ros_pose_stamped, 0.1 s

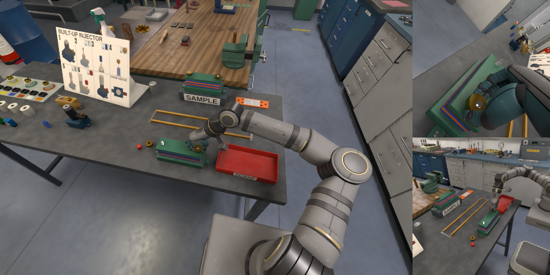R 373 293 91, -1 0 -100, -4 100 0, 25, tips 15 20 104, 19 57 105, 4 58 105. Base. Head 13 52. Camera 12 176 647, 60 14 -79, 23 -97 0
pose: {position: {x: 0.3726, y: 0.2933, z: 0.0908}, orientation: {x: 0.022, y: -1.000, z: 0.000, w: 0.003}}
gripper: {position: 0.0253}
thumb: {thumb_x: 0.0149, thumb_y: 0.0197, thumb_z: 0.1042}
index: {index_x: 0.0188, index_y: 0.0567, index_z: 0.1054}
middle: {middle_x: 0.0035, middle_y: 0.0584, middle_z: 0.1048}
base: {forward: 0.0000, left: 0.0000, turn_left: 0.000}
head: {pan: 0.230, tilt: 0.910}

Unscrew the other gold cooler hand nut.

pose: {position: {x: 0.3751, y: 0.2930, z: 0.0913}, orientation: {x: 0.020, y: -1.000, z: 0.000, w: 0.002}}
gripper: {position: 0.0270}
thumb: {thumb_x: 0.0154, thumb_y: 0.0187, thumb_z: 0.1042}
index: {index_x: 0.0189, index_y: 0.0583, index_z: 0.1054}
middle: {middle_x: 0.0035, middle_y: 0.0599, middle_z: 0.1049}
base: {forward: 0.0000, left: 0.0001, turn_left: 0.000}
head: {pan: 0.233, tilt: 0.911}
